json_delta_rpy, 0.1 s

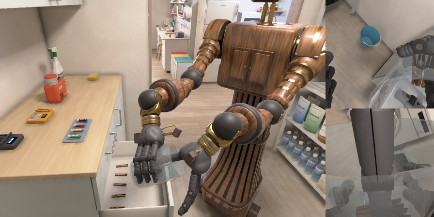R 849 9 474, 50 52 -70, 75 15 64, 70, tips 0 -47 144, 23 42 146, 0 41 146, -23 42 147. L 846 57 468, 63 -35 -69, -12 -92 37, 126, tips 0 75 145, 23 -74 147, 0 -74 147, -23 -74 147. Camera 1178 305 922, -69 -56 -46, -64 77 2

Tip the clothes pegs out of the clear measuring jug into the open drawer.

{"right": {"grip": 0.44}, "left": {"position": {"x": -4.3, "y": -3.8, "z": -3.8}, "rotation": {"roll": -1.0, "pitch": 2.9, "yaw": -1.1}}}
